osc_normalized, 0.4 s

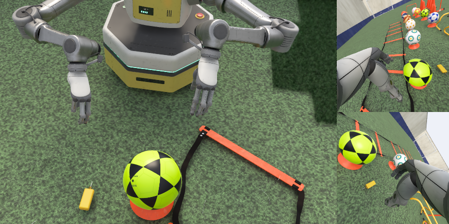R 723 -177 357, 21 -18 -96, 88 46 11, 72, tips 11 7 134, 26 95 135, 7 96 135, -10 44 71. L 687 214 466, 11 -22 -97, -98 -20 -6, 104, tips 9 10 133, 25 -112 135, 7 -114 135, -11 -108 131. Camera 1552 205 1405, -64 -5 -76, -14 99 5

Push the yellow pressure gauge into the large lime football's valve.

[0.211, 0.046, -0.501, -0.179, -0.131, 0.379, -0.38, 0.000, 0.000, 0.000, 0.000, 0.000, 0.000, 0.000, 0.000, 0.000, 0.000, 0.000, 0.000, 0.194, -0.086, -0.386, -0.223, -0.097, 0.187, -1.00, 0.000, 0.000, 0.000, 0.000, 0.000, 0.000, 0.000, 0.000, 0.000, 0.000, 0.000, 0.000]
